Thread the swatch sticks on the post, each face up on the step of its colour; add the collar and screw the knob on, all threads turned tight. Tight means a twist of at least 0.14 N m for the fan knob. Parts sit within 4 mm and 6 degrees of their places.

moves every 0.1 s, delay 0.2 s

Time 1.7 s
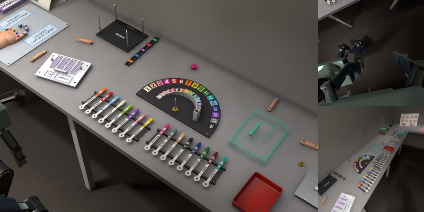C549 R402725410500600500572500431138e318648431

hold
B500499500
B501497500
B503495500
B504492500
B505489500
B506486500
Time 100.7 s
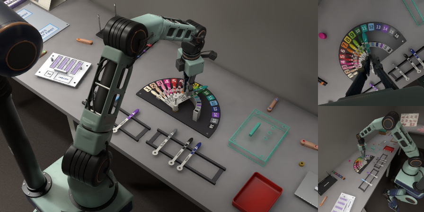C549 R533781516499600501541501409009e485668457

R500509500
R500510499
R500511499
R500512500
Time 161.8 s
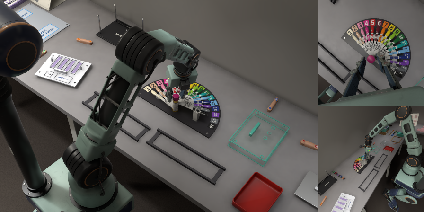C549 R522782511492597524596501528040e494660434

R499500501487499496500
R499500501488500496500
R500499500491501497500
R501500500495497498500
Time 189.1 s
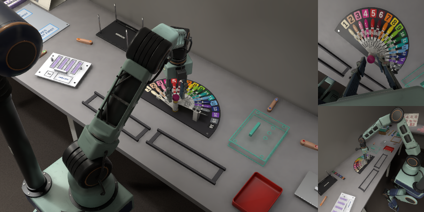C549 R523782511501600500587499550039e502666440

R500501500500447500500
R500500500500448500500
R499500500499448500500
R500500500500447500500
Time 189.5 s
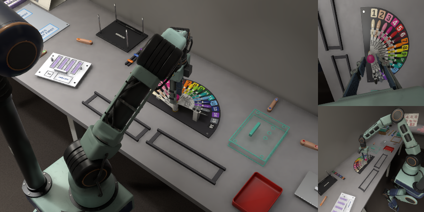C549 R523782511501600500525500597039e508669437

R500500500500448501500
R500500500500448501500
R500501500500448500500e518513492
R500500500500448500500
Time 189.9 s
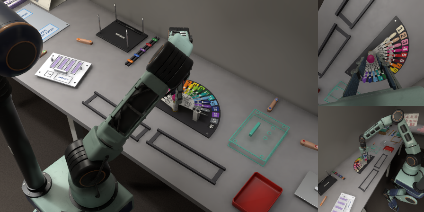C549 R523782511501600500457500590039e513672434

R500500500500448500500
R500500500500447500500
R499501500500459500500
R500500500500480500500
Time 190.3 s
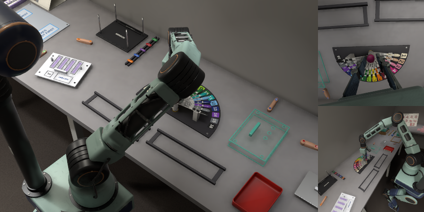C549 R523782511501600500406501533039e520677431

hold
hold
R500500500500501500475
hold
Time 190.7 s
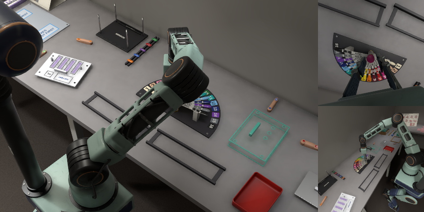C549 R523782511501600501400501506039e523680430

hold
hold
hold
hold
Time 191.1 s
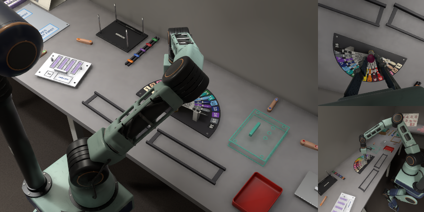C549 R523782511501600501400501506027e523680430

R499500500500511501500
R499500500500532500500
R499500500500547500500
R499500500500552500500
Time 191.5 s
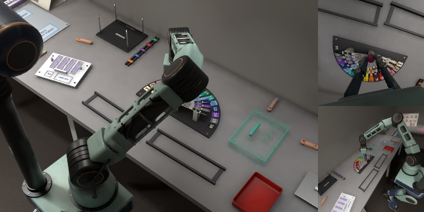C549 R523782511501600501402501519026e522680430

R499500500500552500500
R499500500500553500500e487491506
R499500500500553500500
R499500500500552500500
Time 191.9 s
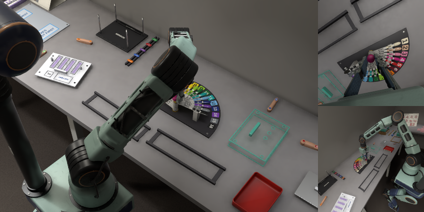C549 R523782511501600500443500582026e516674433

R499501500500552500500
R499501501500552500500
R499501501500552500500
R499501501500553499500
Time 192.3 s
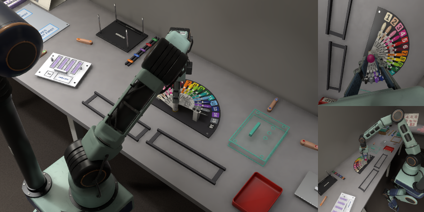C549 R523782511501600500518500598026e510670436

R499501501500552499500
R499501501500552500500
R499501502501552500500
R499501502501552499500
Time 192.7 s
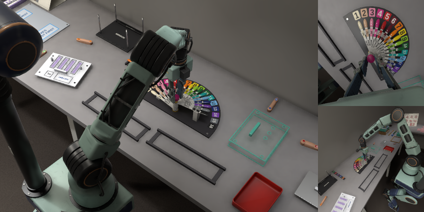C549 R523782511500600500588500547026e501666440

R500501502501552499500
R500501502501552499500
R500501502501553499500e490498506
R500501502501552499500
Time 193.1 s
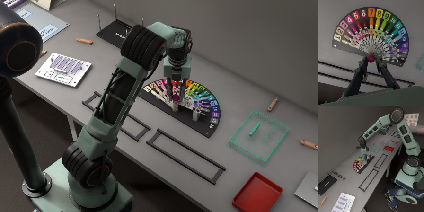C549 R522782511500600500598500481026e497665442

R500501502501552499500
R501501502500552499500
R501501502501551500500
R501501501501552499500
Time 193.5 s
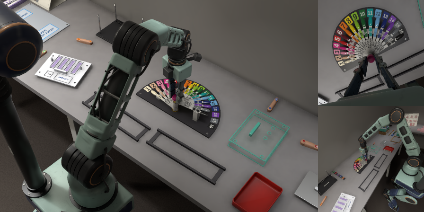C549 R522783511501600500555500417026e492664445

R501501501501552499500
R501501501501553499500
R501501501501552500500
R501501501501551499500
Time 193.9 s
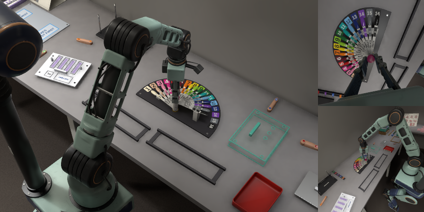C549 R522783511501600500480500402026e486663448

R501500501501551499500
R501500501501552499500
R501500500501545499500
R500500500501531499500
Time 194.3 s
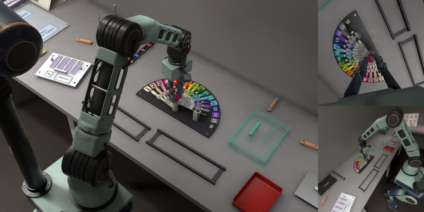C549 R522783511500600500416500445026e481664452

R500500500501523499500e497499501
R500500500500521499500
R501500500500521499500
R500500500500521500500
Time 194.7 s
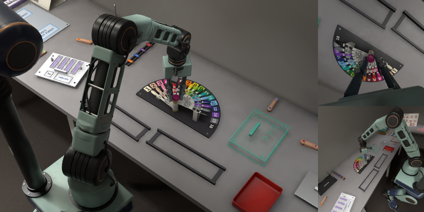C549 R522783512501600500400501492027e478664454

R500500500500516500500
hold
R500500500500502499500
hold
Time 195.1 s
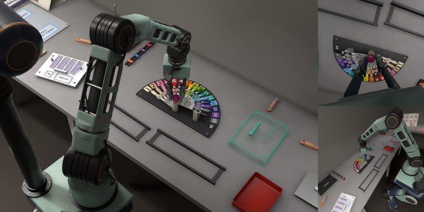C549 R522783512501600500401501513027e476664455

hold
R500500500500500500523
hold
hold
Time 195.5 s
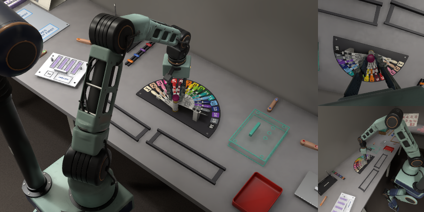C549 R522783512501600500401501514028e476664455

hold
hold
hold
R500497500
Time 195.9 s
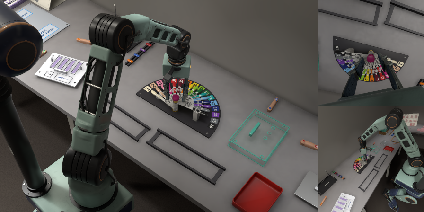C549 R522783512501600500401501514050e476664455

R500493500
R500485500
R500476500
R500466500
R500459500
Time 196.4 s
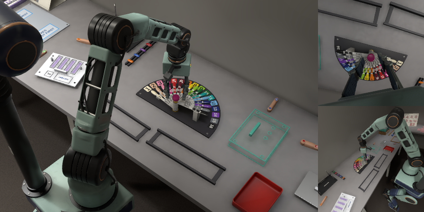C549 R522780512501600500401501514050e476663453

R500459501
R500465500
R500473500
R500482501
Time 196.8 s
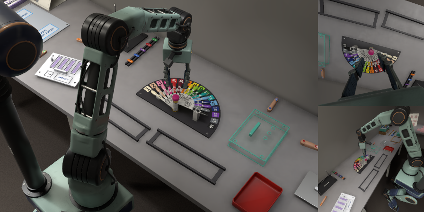C549 R522763512501600500401501514050e473658447

R500491501
R500497500
hold
hold
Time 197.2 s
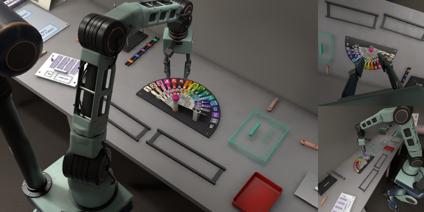C549 R522754512501600500401501514050e472657445

hold
hold
hold
hold
